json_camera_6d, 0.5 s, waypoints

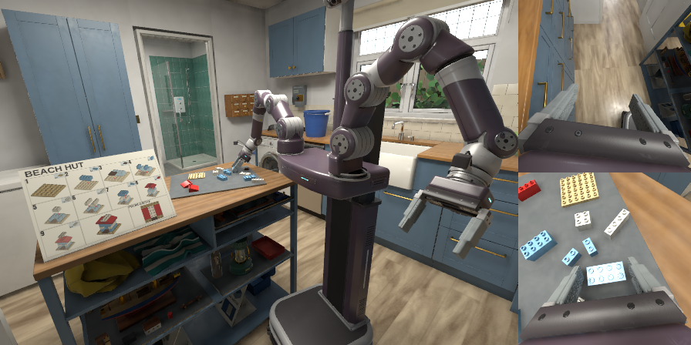R -155 -29 1516, -60 78 15, -15 -30 94, 81. L 340 127 476, -57 82 -5, -41 -23 88, 94. Base. Camera 464, -4 -95 -31
{"right": {"position": [-0.155, -0.029, 1.516], "rotation": [-0.782, -0.547, -0.298, -0.148, -0.301, 0.942], "gripper": 0.081}, "left": {"position": [0.340, 0.127, 0.476], "rotation": [-0.713, -0.522, -0.468, -0.409, -0.233, 0.882], "gripper": 0.094}, "base": [0.000, 0.000, 0.000]}

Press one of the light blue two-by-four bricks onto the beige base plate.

{"right": {"position": [-0.155, -0.028, 1.516], "rotation": [-0.781, -0.548, -0.299, -0.147, -0.303, 0.941], "gripper": 0.051}, "left": {"position": [0.340, 0.128, 0.476], "rotation": [-0.712, -0.522, -0.469, -0.409, -0.234, 0.882], "gripper": 0.094}, "base": [0.000, 0.000, 0.000]}
